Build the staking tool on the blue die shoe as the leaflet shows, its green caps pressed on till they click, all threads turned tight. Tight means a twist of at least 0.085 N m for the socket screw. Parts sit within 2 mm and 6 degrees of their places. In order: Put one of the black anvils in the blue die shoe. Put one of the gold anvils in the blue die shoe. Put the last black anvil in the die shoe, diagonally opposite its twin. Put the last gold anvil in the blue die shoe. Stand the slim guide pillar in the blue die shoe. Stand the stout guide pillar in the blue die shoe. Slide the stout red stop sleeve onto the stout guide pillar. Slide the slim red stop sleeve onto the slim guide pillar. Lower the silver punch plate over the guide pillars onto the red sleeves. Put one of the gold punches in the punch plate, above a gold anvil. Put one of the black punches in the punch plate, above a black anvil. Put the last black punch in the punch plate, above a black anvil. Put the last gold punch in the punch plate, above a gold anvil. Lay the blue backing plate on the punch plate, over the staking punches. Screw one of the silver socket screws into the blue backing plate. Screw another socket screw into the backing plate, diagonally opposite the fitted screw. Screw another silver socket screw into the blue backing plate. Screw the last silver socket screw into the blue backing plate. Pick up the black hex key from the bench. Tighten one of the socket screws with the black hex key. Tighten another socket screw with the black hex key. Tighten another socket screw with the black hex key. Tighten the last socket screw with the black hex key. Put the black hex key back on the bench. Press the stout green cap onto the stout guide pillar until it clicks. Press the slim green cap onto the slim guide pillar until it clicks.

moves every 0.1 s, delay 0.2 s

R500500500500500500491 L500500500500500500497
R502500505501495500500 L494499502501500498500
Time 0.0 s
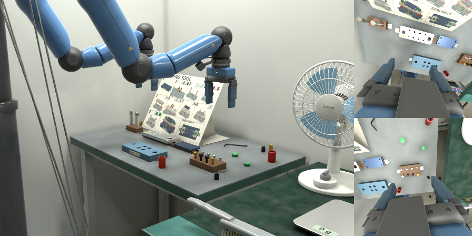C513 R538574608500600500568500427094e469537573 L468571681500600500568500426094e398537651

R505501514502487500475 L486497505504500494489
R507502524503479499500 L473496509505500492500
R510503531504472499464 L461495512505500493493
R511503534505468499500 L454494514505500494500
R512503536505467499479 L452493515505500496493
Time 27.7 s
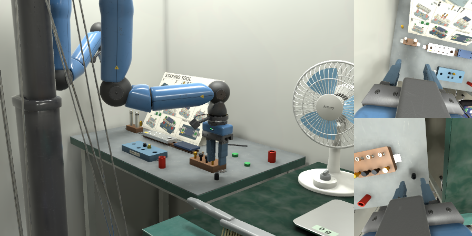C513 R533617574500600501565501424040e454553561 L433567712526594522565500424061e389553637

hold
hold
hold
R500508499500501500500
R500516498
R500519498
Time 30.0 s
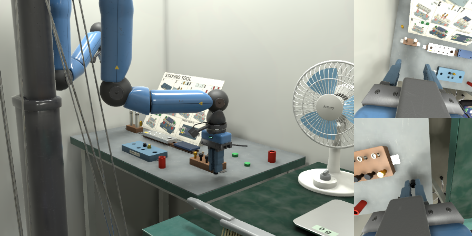C513 R531621576500600500564500423015e454553561 L433567712526594522565500424061e389553637

R462493536
R461495537
R461495537
R461495537
R461496538
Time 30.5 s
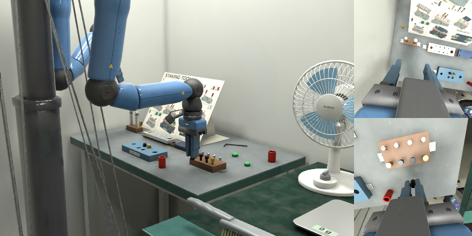C513 R511616595501600499564499423015e445551552 L432567712526594522565500424061e389553637

R461496538
R461495537
R461495537
R461495538
R461495538
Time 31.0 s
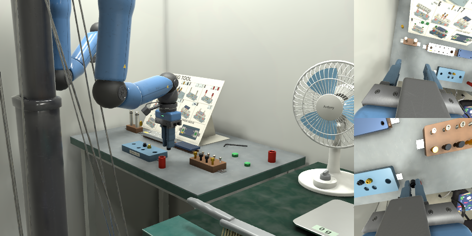C513 R490613615501600500564499423015e452551544 L433567712526594522565500424061e389553637

R462496538
R463501536
R467507531
R481516518
R494521506
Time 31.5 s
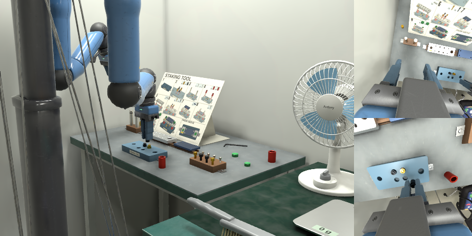C513 R470612635501600500564499423015e461553554 L433567712526594522565500424061e389553637

R499514501
R500504500
hold
hold
hold
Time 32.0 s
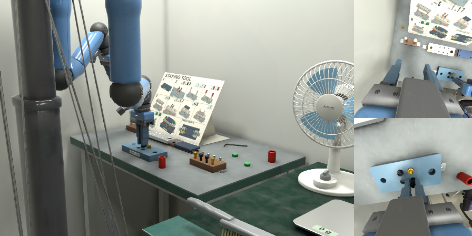C513 R466619638500600500564500423015e462553559 L433567712526594522565500424061e389553637

R500501500
R500503500
R500505500
R500505500
R500505501
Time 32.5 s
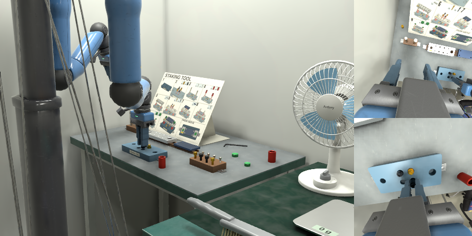C513 R466620638500600500564500423015e462553559 L433567712526594522565500424061e389553637

R500505501
R500504500
R500505500
R500504500
hold
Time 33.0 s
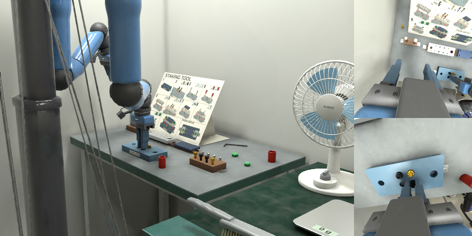C513 R466622638500600500564500423015e462553559 L433567712526594522565500424061e389553637

hold
R500500500500500500510
R500500500500500500505
hold
hold
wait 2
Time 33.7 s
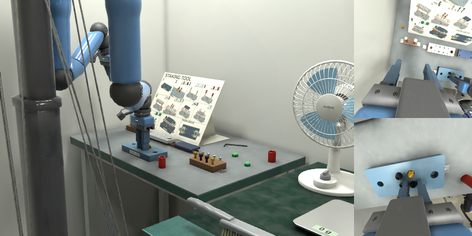C513 R466623638500600500564500423025e462553559 L433567712526594522565500424061e389553637

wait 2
R500490500 L503506507498494500497
R501479498500500500503 L506513515496486500500
R509472492 L510521523494478501500
R518471484500500500508 L513528531493472501489
R529478474 L514531534492468501500
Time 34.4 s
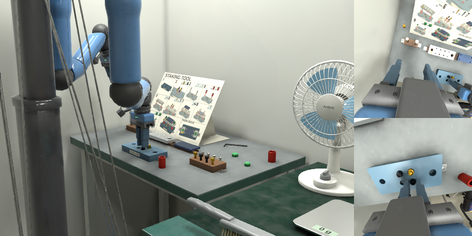C513 R466619638500600500564500423020e462553558 L434570715524595522572498431059e390553639

R537485466499500500505 L515531535491467501495
R540489462 L515532534491467500500
R540489462500500500505 L515532534491467500497
R540489462 L515532534491466501500
R540490463499500499500 L515531534492466501500
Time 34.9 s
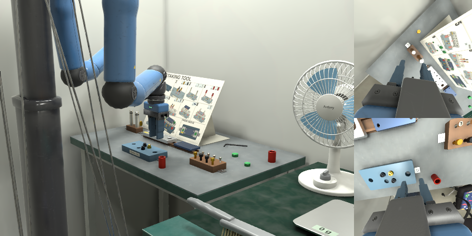C513 R480608625499600500564501423033e457552548 L441585732511598517597493477043e399552657

R540490463 L516531534492467500500
R540489463 L516532534491468500500
R539490464 L513532529493472500500
R537490465499501499503 L511532523495478500500
R531492470 L506529513497487500500
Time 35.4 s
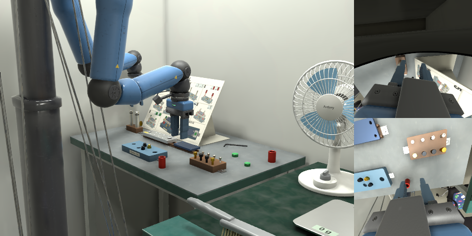C513 R504601603499600501564501423038e447551548 L450605752503600502589497546040e412544680

R524494477499500499500 L502523504499495500500
R514496487 L500514500
hold
R500500498 L499500500
hold
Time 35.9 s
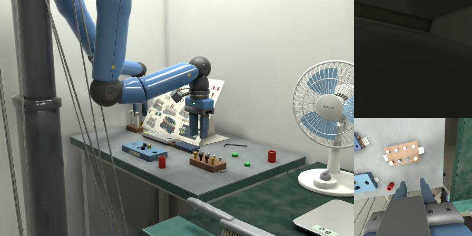C513 R519597590500600500564501423038e448552555 L454619758502600497577501564040e418535693

R500500500
hold
hold
hold
L501508500
L501516500
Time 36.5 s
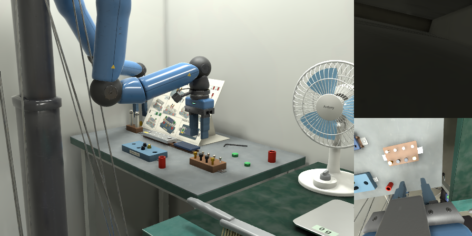C513 R519598589500600500564500423041e448552555 L453619758502600497577500564040e417536692

L501518500
L501517500
L500510499
hold
hold
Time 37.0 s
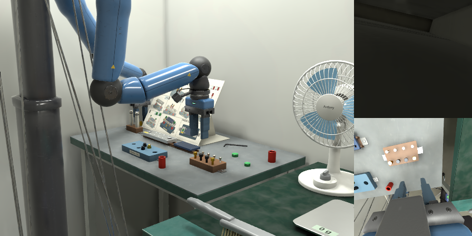C513 R519598589500600500564500423041e448552555 L454626758502600497577500564040e420532697

L500500500500500500460
L500500500
hold
hold
hold
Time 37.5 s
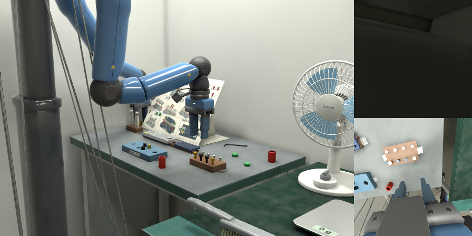C513 R519598589500600500564500423041e448552555 L454627758502600497577500564031e420531697

hold
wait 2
L500490500
L500477500
L500463500
L500454498
